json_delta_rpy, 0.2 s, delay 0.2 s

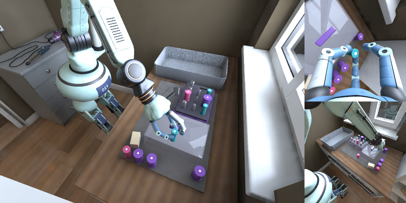R 584 -272 187, 67 -14 -73, 17 -92 34, 29, tips 0 -20 146, 24 14 146, -17 10 147. Base. Camera 613 -547 638, -26 62 -74, 93 37 -1

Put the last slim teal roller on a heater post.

{"arm": {"position": {"x": 8.0, "y": 45.1, "z": 6.8}, "rotation": {"roll": 0.1, "pitch": 0.0, "yaw": -0.1}, "grip": 0.10}}
